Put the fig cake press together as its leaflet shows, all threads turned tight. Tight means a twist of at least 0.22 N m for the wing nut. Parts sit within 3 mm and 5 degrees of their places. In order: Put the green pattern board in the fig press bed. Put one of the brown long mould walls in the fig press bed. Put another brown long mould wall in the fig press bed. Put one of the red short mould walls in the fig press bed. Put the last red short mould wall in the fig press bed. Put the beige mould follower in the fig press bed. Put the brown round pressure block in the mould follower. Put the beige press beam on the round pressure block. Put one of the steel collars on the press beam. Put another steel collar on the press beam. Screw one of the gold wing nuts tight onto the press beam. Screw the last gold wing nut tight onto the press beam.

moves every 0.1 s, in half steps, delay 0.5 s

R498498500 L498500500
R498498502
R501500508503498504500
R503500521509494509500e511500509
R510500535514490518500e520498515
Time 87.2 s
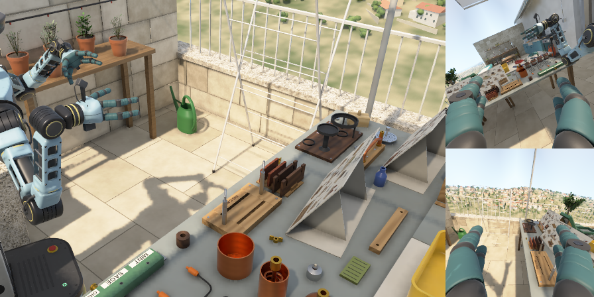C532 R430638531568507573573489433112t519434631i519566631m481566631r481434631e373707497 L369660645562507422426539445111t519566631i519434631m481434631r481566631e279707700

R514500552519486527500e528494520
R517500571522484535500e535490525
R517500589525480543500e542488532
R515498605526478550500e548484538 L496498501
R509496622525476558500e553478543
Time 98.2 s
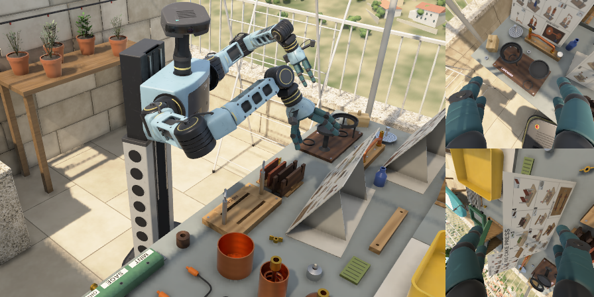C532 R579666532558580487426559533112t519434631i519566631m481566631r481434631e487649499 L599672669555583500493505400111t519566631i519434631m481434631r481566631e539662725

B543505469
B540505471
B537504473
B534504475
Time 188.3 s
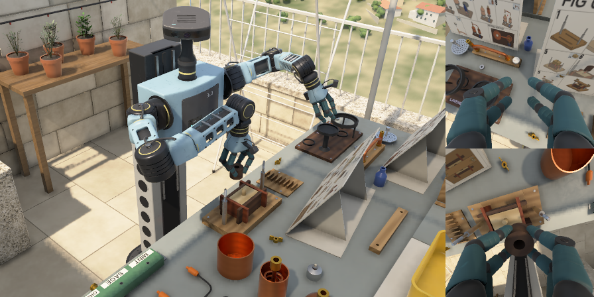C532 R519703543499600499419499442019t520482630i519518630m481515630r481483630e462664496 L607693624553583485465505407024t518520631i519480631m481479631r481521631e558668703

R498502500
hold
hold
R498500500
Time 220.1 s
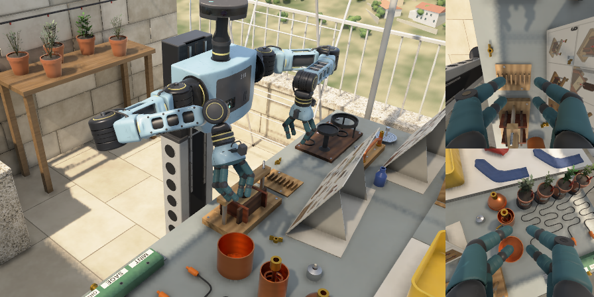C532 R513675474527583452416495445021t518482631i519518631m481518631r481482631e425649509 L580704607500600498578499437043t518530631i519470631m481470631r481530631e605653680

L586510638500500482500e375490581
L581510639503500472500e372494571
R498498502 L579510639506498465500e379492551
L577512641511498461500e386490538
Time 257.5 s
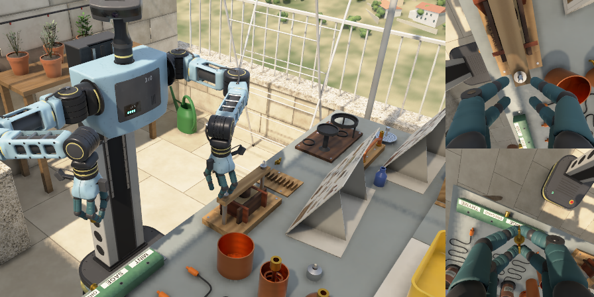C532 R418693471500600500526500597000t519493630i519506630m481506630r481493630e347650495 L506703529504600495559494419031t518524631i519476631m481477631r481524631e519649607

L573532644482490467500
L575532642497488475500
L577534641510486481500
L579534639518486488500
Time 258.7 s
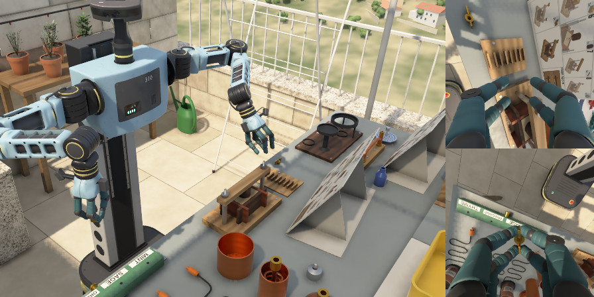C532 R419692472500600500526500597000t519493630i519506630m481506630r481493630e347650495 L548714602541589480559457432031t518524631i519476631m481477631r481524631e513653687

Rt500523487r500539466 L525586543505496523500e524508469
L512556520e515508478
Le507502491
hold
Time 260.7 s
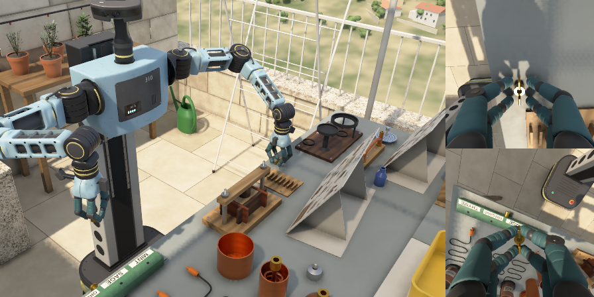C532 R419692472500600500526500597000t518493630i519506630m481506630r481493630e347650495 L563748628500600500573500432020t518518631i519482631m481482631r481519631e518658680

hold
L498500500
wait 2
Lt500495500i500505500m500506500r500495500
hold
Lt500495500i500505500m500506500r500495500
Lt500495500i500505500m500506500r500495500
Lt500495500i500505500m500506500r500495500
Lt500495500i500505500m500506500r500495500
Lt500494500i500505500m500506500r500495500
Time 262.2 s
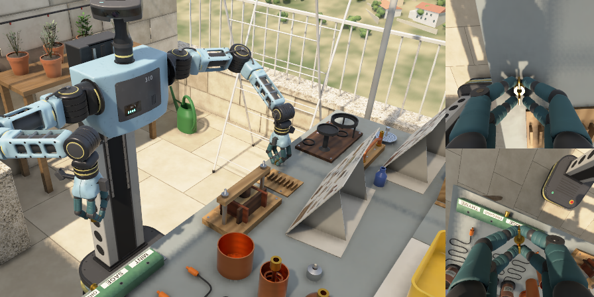C532 R419692472500600500526500597000t518493630i519506630m481506630r481493630e347650495 L563748628500600500573500432004t518510631i519489631m481491631r481511631e518658680

Lt500473481m500540465r500461467
L498484500i500539467
L495456493500504500500r500462468
L487426472500514500500
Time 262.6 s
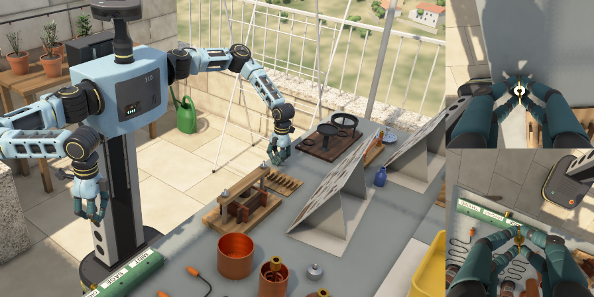C532 R419692472500600500526500597000t518493630i519506630m481506630r481493630e347650495 L563748628500600500573500432000t518506631i519492631m481494631r481508631e518658680

L475408438500530500500
L463400409500544500500
L458402388502554500500
L453406379502560500500
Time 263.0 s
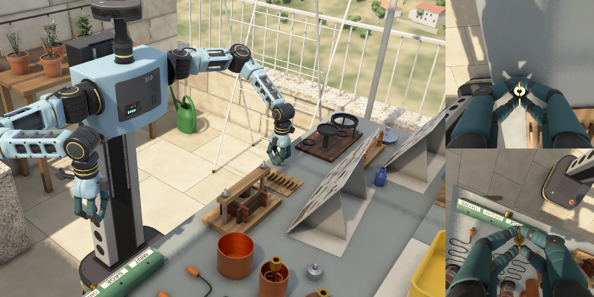C532 R419692472500600500526500597000t518493630i519506630m481506630r481493630e347650495 L563745628500600500573500432000t518506630i519493631m481494631r481507631e518657680

L453410377500566500500
L451412377500568502500
L451414377500566502500e532474409
L449418375500562502500e529468401
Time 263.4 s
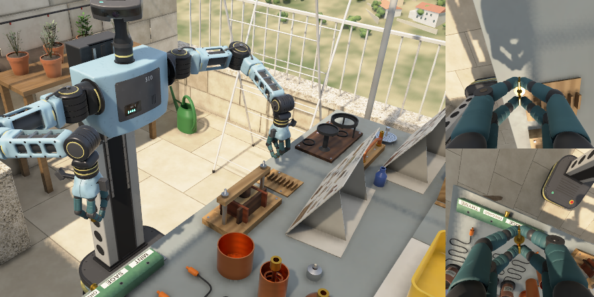C532 R419692472500600500526500597000t518493630i519506630m481506630r481493630e347650495 L558729614500600500556500417000t518506630i519493631m481494631r481507631e520654678

Re502500498 L449424373498558500500
L454440385498548500500
L465472411498534500500
L475498442500520500500
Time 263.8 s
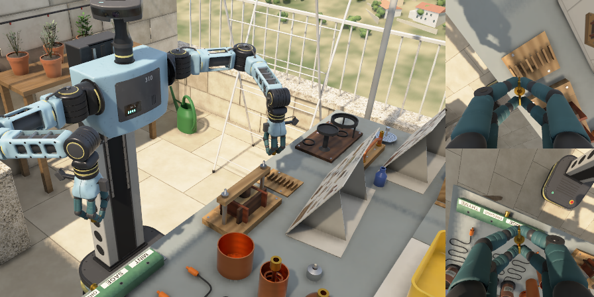C532 R419692472500600500526500597000t518493630i519506630m481506630r481493630e347650495 L550714592500600501519500402000t518506630i519493631m481494631r481507631e526651665

hold
L495504491498504500500
L500500502t500475483
hold
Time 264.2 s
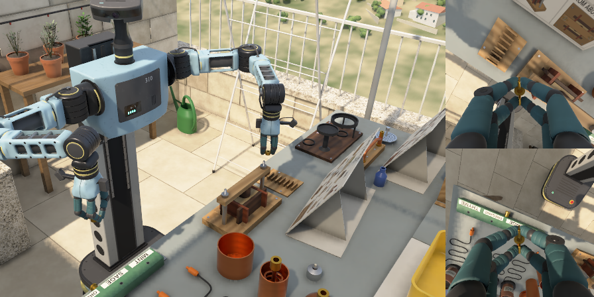C532 R419692471500600500526500597000t518493630i519506630m481506630r481493630e347650495 L543703573500600500490500400000t518506630i519493631m481494631r481507631e529646647

hold
hold
hold
L500500504
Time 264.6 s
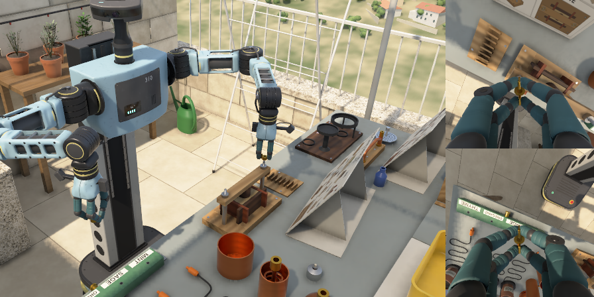C532 R419692471500600500526500597000t518493630i519506630m481506630r481493630e347650495 L541704568500600500484500401000t518506630i519493631m481494631r481507631e529646644

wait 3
L500500504
L499504506500502500500
L499506506500504500500
L500510504
L500512504
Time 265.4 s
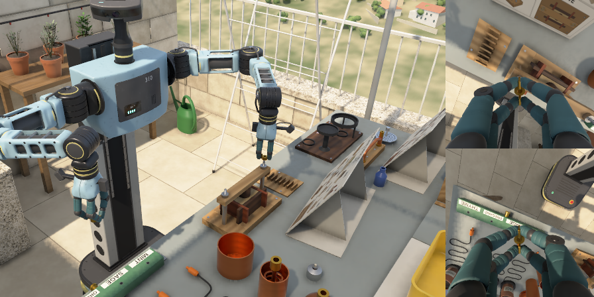C532 R419692471500600500526500597000t518493630i519506630m481506630r481493630e347650495 L541704568500600500484500401000t518506630i519493631m481494631r481507631e529646644

L500514502
L500512502
L500514502
L500514502
L500514504
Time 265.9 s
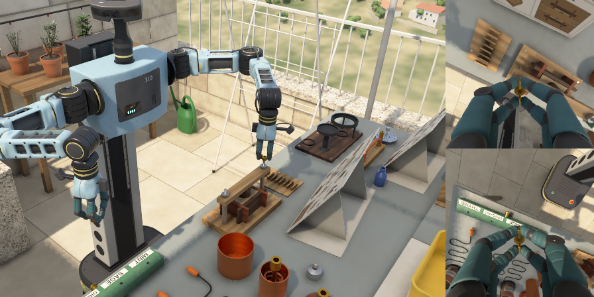C532 R419692471500600500526500597000t518493630i519506630m481506630r481493630e347650495 L541705569500600500482500402000t518506630i519493631m481494631r481507631e529647644

L500510504500524500500
L501506504500566500500
L502502502500602500500
Rt499523487i501462467m501460463r501539465 L502500502500622500500
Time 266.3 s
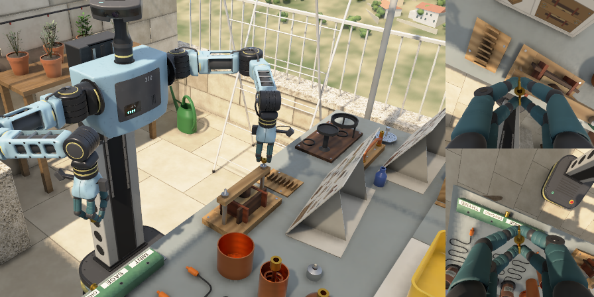C532 R419692471500600500526500597000t518493630i519506630m481506630r481493630e347650495 L541708569500600500482500402000t518506630i519493631m481494631r481507631e529648644

L502498502500604500500
L502498502498564500500
hold
hold
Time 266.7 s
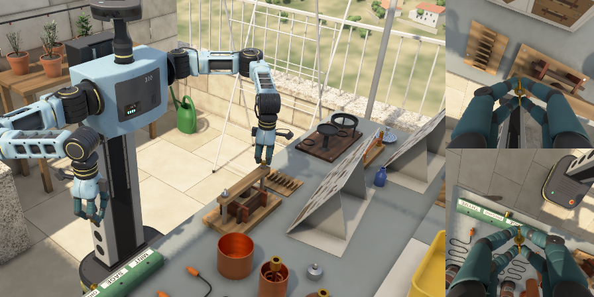C532 R418692471500600500526500597000t518493630i519506630m481506630r481493630e347650495 L541710569500600500460500408000t518506630i519493631m481494631r481507631e529649644

hold
L502498502500500500500
hold
hold
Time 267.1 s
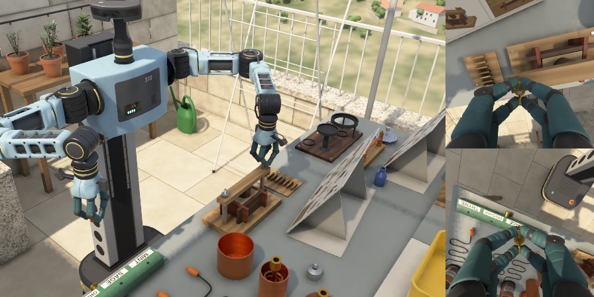C532 R419692471500600500526500597000t518493630i519506630m481506630r481493630e347650495 L541710569500600500418500443000t518506630i519493631m481494631r481507631e529650644

Lt500487493i500523486m500523486r500477487
L500494502496498498500t500501500i500500501m500501500r500500499
L498480502489490491500t500502500i500498500m500498500r500502500
L496468500478482479500t500503500i500496500m500496500r500504500
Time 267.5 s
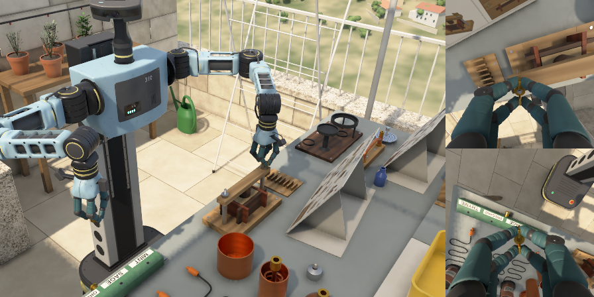C532 R418692471500600500526500597000t518493630i519506630m481506630r481493630e347650495 L541710569500600501418500443000t518506630i519493631m481494631r481507631e529650644

L489462491464468463500t500505500i500494499m500493499r500505500
L480466483454456450500t500506500i500494500m500493499r500505500
L473478476446452445500i500496500m500493499
L473488474446456447500t500502500m500497500
L480496481460470465500m500500501
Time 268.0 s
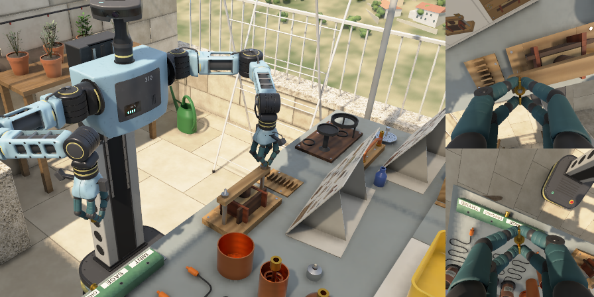C532 R419692471500600500526500597000t518493630i519506630m481506630r481493630e347650495 L541707568505600495420501440003t518509631i519490631m481491632r481510631e529649647

L489498491m500501500
L496498498m500501500
hold
hold
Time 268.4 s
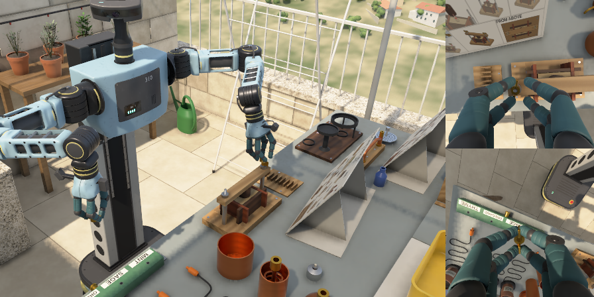C532 R418692472500600500526500597000t518493630i519506630m481506630r481493630e347650495 L539703565535590476437504422013t518515631i519485631m481484631r481515631e528649654

L500508504t500496500i500505500m500505500r500495500
L500518504
L497520506t500496500i500505500
L499516510t500496500i500505500m500505500r500495500
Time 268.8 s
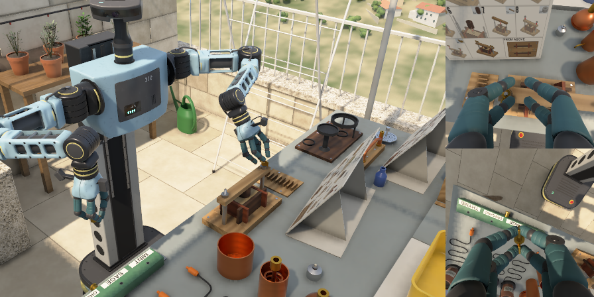C532 R419692471500600500526500597000t518493630i519506630m481506630r481493630e347650495 L537702563548582469446500416013t518515631i519485631m481485631r481515631e528650654

L506510535t500496500i500505500m500505500r500495500
L519504561t500496500i500505500m500505500r500495500
L538502567t500496500i500504500m500505500r500496500
L556500555t500498499i500504498m500503499r500496498
